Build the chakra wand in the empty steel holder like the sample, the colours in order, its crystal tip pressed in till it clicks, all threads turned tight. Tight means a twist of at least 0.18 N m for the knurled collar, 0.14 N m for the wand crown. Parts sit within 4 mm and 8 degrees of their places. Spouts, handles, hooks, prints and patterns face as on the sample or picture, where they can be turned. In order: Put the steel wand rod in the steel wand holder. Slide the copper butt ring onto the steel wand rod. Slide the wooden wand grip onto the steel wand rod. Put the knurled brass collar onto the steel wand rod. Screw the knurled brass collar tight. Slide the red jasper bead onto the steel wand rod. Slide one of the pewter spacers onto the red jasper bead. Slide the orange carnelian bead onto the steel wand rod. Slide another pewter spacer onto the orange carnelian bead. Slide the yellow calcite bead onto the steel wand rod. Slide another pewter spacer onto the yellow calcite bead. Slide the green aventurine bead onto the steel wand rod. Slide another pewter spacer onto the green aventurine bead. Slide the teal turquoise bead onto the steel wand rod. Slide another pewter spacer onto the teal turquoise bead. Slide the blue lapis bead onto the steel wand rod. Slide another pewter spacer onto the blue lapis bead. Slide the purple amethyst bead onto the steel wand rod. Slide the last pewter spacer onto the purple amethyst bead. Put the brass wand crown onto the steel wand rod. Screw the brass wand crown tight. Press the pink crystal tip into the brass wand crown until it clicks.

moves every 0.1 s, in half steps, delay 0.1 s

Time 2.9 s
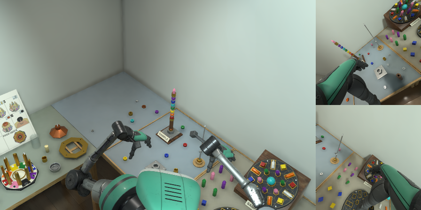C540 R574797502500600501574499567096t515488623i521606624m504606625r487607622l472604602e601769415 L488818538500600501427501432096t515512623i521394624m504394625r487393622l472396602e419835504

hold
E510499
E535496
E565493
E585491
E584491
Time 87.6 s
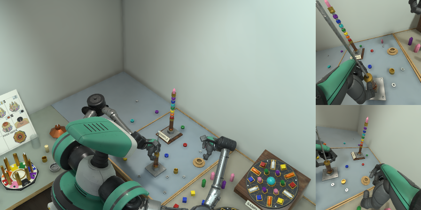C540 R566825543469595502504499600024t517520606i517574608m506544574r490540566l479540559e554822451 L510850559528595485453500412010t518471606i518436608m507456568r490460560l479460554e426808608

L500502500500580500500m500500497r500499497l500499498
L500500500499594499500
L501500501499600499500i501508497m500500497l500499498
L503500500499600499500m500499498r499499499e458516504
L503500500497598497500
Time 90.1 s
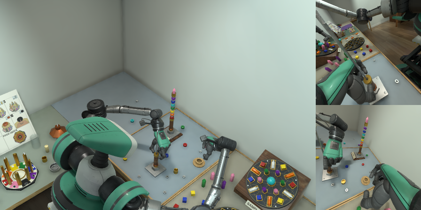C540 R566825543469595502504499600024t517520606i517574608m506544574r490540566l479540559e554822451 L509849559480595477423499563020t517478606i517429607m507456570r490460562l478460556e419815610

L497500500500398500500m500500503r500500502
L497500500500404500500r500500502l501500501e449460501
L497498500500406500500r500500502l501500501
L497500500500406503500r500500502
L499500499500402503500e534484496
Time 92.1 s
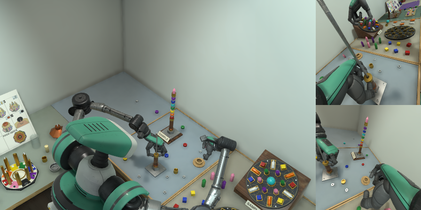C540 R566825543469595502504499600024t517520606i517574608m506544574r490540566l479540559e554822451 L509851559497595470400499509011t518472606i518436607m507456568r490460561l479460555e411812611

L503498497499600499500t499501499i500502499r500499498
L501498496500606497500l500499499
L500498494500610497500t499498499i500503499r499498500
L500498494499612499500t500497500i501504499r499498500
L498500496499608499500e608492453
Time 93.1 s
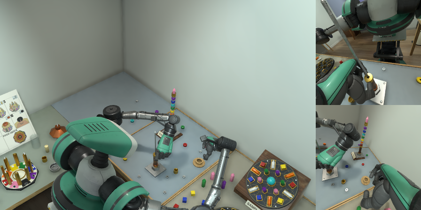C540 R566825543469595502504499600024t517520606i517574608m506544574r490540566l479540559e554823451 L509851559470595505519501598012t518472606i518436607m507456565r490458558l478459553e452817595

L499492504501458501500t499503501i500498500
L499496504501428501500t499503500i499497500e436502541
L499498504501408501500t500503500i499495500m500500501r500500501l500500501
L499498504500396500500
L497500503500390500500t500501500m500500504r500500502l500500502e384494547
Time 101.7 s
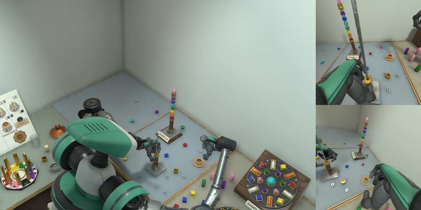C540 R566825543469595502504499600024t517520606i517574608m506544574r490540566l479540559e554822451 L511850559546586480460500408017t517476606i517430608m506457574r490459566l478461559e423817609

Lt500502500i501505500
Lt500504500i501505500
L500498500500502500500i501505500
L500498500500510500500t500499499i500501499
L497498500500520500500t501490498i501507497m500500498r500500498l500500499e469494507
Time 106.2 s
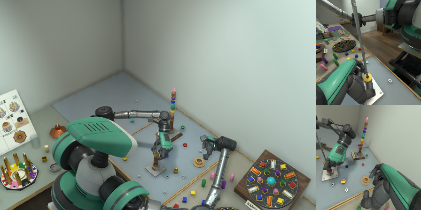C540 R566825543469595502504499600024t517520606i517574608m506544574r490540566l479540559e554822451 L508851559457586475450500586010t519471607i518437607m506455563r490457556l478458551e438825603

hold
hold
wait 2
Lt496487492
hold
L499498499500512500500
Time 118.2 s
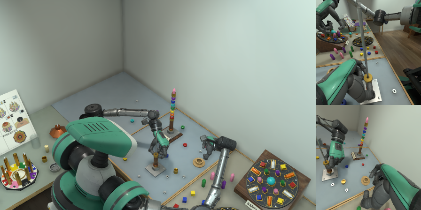C540 R566825543469595502504499600024t517520606i517574608m506544574r490540566l479540559e554822451 L508851559470586459419500559013t517473606i517434608m506456574r490460566l479461560e424825608

L500500500i500502499m500500499
Lt500493497i501507496m500500497r500500498l500499498
Lt500487495i502512493r500500497l501500497
L500500500500502500500t501486494i503514493m500500497l501499497
L501500499500514500500t501484494i503516492m500500497r500500497l501499497
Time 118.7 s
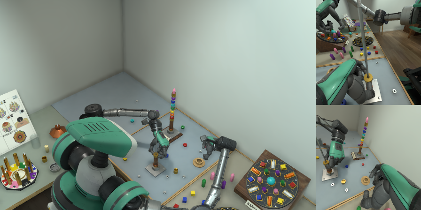C540 R566825543469595502504499600024t517520606i517574608m506544574r490540566l479540559e554822451 L508851559470586459419500559010t517472606i518436607m506456572r490460564l479461558e424825608

L500498497500528500500t502484493i503517491m500500497r500500497
L500498497501534499500t501483492i503518491m500500497l500500498
L500498497500536497500m500500497r500500497l500500498
L500498497499536499500i503517491m500500497l500500498
L498498496500536500500m500500497r500499497l500499498
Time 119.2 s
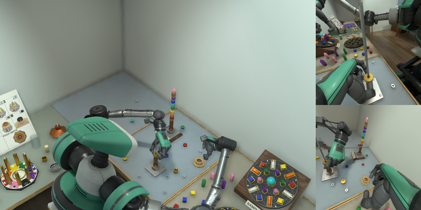C540 R566825543469595502504499600024t517520606i517574608m506544574r490540566l479540559e554822451 L508851559461587468437501578009t519471607i525438608m506456567r490460560l479460554e434826605

L499498499501528499500
L499500499501518499500t501482491m500499497r500499498l500499498
L497500500500512500500
L497500500500512500500
L497500500500512500500r499499499e514492494
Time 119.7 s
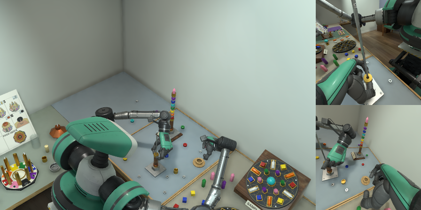C540 R566825543469595502504499600024t517520606i517574608m506544574r490540566l479540559e554822451 L508851559456587476453501588010t520471607i521437608m507455563r491459557l478459551e440826602

L499500499501514501500
L497500500501522501500
L497500500501530499500
L499500499501528499500
L499498499500518500500
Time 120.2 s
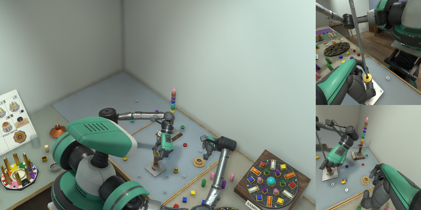C540 R566825543469595502504499600024t517520606i517574608m506544574r490540566l479540559e554822451 L508851559453587484469501595009t520470607i521438608m507455563r490458556l478459551e446825599

L500498500500514500500
L500498500500512500500
L501498499500512500500
L500498500500512500500
L500498500
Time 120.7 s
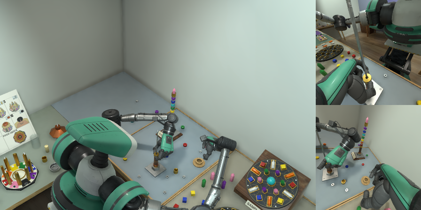C540 R566825543469595502504499600024t517520606i517574608m506544574r490540566l479540559e554822451 L508851559451587489480501598009t521470607i521438608m507455563r490458556l478459551e449824596

hold
hold
Lt498487493i499513493r500499500
Lt499495498i499505498
Lt500501500i501500500r500501500
L500500500501502501500t501502500i502499500r500501500
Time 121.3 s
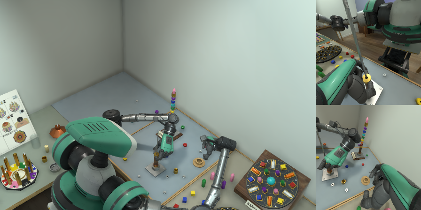C540 R566825543469595502504499600024t517520606i517574608m506544574r490540566l479540559e554822451 L508851559451587491482501598009t521471607i519437608m507455563r490458556l478459551e449824596

Lt500502500i501498500
Lt500502500i501498500
Lt499506501i500494500m500500502r500500501l500501501
Lt497506500i498493500m500501506r500501502l501502503
Lt496504499i497495500r500501506l500502505
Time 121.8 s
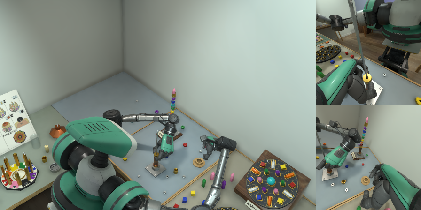C540 R566825543469595502504499600024t517520606i517574608m506544574r490540566l479540559e554822451 L508851559451587492483500599017t521476608i521432608m507455564r490459557l478459551e450824596

Lm500500506r500501505
L500498500t498499499i498499500m500500506
L500494500m500500506r500500502l501500502
L499492499r500500502
L499492499i499500500m500500503r500500502l501500502
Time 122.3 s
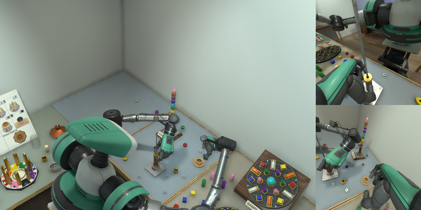C540 R566825543469595502504499600024t517520606i517574608m506544574r490540566l479540559e554822451 L508851559451587491483500599020t517478607i517428608m507456574r490460563l478461557e450824596

Lr500500502l500500502
Lm499500501r500500502
hold
L500500500500498500500m500500499
L500500500500484500500m500500499
L500500500500470500500e467500524
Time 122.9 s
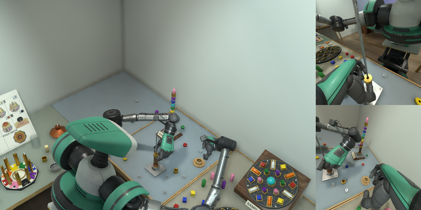C540 R566825543469595502504499600024t517520606i517574608m506544574r490540566l479540559e554822451 L508850559451586491482500598020t517478607i517428608m506456575r490460566l478461559e449824597

L499498501500462500500
L499498501500464500500
L499498501500478500500
L500500500500492500500
hold
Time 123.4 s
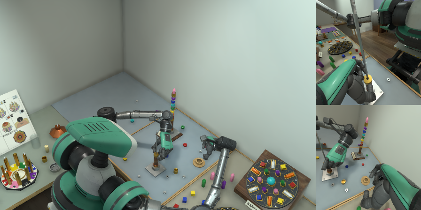C540 R566825543469595502504499600024t517520606i517574608m506544574r490540566l479540559e554822451 L508850559455587479457500591020t517478607i517428608m506456574r490460566l478461559e441824601

hold
hold
L499504501t500497500i500503500
L499508501t500495500i501505500
Li501505500
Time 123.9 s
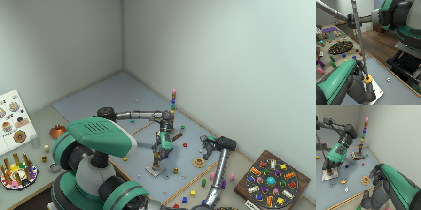C540 R566825543469595502504499600024t517520606i517574608m506544574r490540566l479540559e554822451 L508851559455587478457500590017t517476607i517431608m506456574r490460566l478461559e441825601

L499502499i501505500
L499500499t500498500i500505500
Li500505500
Lt500500499i500503499
Lt500494497i501507496m500500497r500500498l501500499
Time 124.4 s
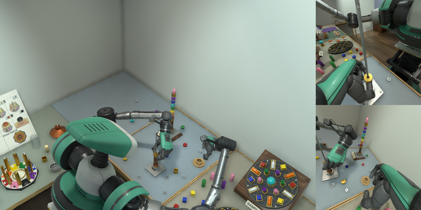C540 R566825543469595502504499600024t517520606i517574608m506544574r490540566l479540559e554822451 L508851559455587478457500590012t517473607i517436608m506457574r490460566l478461559e441825601

Lt501488494i502512493r500500497l501500497
Lt501486494i502513493m500500497
L499498499500512500500t501487495m500500497r500500497
L500498497499524499500t501492498i502509497m500500497r500500497l501499498
L500498497500530500500m500500497l501499498
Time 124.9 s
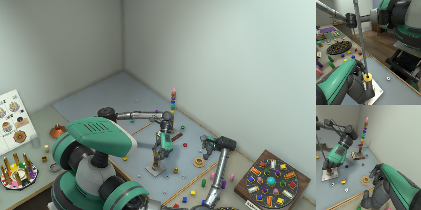C540 R566825543469595502504499600024t517520606i517574608m506544574r490540566l479540559e554822451 L508851559453587482464501593010t518471606i518436607m506457569r490460562l479461556e444825600

L500498497501530499500t500490496i502511495m501500497r500500497l500499498
L497500497501530499500t500488495i502513494m501500497l500500498
L497500497500530500500t500486493i503514493m500500497r500499497l500500498
L497500497500532500500t500485492i503516492m500500497l500499498e531486479
L497498497500532500500t499483491i503517491m500499498e526478481
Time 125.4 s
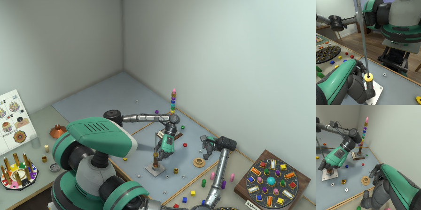C540 R566825543469595502504499600024t517520606i517574608m506544574r490540566l479540559e554822451 L508852559450587495490500600010t520471607i518437607m506456565r490459558l479460552e452823595

L497498497500532500500t499483491m500499498r499499499l500499499e524474481
L499498499501528499500m500499499l500499499e522474482
L499498499501518499500r500499499
L500498500500508500500
Lt502483493i495515491r500499499
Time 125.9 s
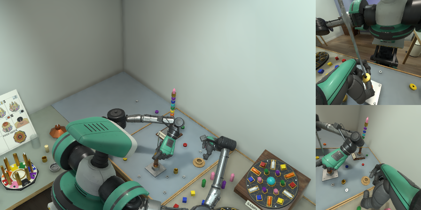C540 R566825543469595502504499600024t517520606i517574608m506544574r490540566l479540559e554822451 L508851559451587504509500600006t517469605i526440607m507455562r490458557l478458551e456819592

Lt502488495i494512493
Lt502489495i495512493r499499499
Lt503488494i499515491
L500500500500500500500t503486492i504517490
hold
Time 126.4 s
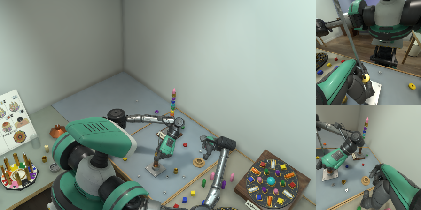C540 R566825543469595502504499600024t517520606i517574608m506544574r490540566l479540559e554822451 L507851559451587505510500599007t517469607i518438609m507455562r490457556l478458551e456819591

hold
L503500500
L500500500500500500500
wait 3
Lt502486494i503516491
Lt501493497i501508496
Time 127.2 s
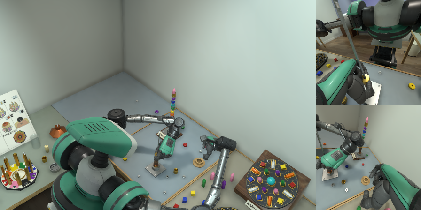C540 R566825543469595502504499600024t517520606i517574608m506544574r490540566l479540559e554822451 L507851559451587505511501599007t517469606i519438608m507455562r489457556l478458551e456819591

Lt501500500i499500500
Lt500501500i497499500
Lt500502500i499499500
Lt500503500i500499499
Lt500503499i500497499
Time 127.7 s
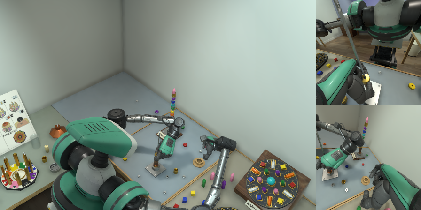C540 R566825543469595502504499600024t517520606i517574608m506544574r490540566l479540559e554822451 L507851559451587505511501599011t517472607i517436609m507455563r489457556l478458551e456819591

Lt500508500i499491499m500501505r500501502l500500502
Lt500508501i499492499r500502506l501502505
Lt499504500i499495499m500500506r500501505l500502503
Li500500499m500500506r500501503l501502505
L500496500t500498499i500501500m500500506r501502503l501501504
